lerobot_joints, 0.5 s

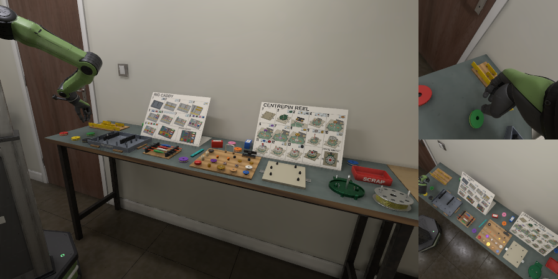R joints -44 57 117 -66 88, 259 -451 97, -9 -9 -99, 68 -73 0, 15, tips 15 32 124, 24 62 126, 6 61 125, -10 40 66. Torso joints 846. Base. Camera -1280 -156 455, 71 -62 -32, -65 -76 3
{"j1.pos": -43.7, "j2.pos": 56.7, "j3.pos": 117.3, "j4.pos": -65.5, "j5.pos": 88.3, "grip.pos": 16, "thumb_x.pos": 15.1, "thumb_y.pos": 31.6, "thumb_z.pos": 124.3, "index_x.pos": 23.6, "index_y.pos": 62.3, "index_z.pos": 125.8, "middle_x.pos": 6.0, "middle_y.pos": 61.3, "middle_z.pos": 125.2, "ring_x.pos": -10.1, "ring_y.pos": 40.1, "ring_z.pos": 66.3, "t1.pos": 846.0, "forward.pos": 0.0, "left.pos": 0.0, "turn_left.pos": 0.0}

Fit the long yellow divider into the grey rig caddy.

{"j1.pos": -43.8, "j2.pos": 57.0, "j3.pos": 117.5, "j4.pos": -65.6, "j5.pos": 88.6, "grip.pos": 16, "thumb_x.pos": 15.2, "thumb_y.pos": 31.7, "thumb_z.pos": 124.3, "index_x.pos": 23.7, "index_y.pos": 62.1, "index_z.pos": 125.2, "middle_x.pos": 6.0, "middle_y.pos": 61.5, "middle_z.pos": 125.3, "ring_x.pos": -10.1, "ring_y.pos": 39.9, "ring_z.pos": 66.5, "t1.pos": 846.0, "forward.pos": 60.0, "left.pos": -3.1, "turn_left.pos": -6.0}
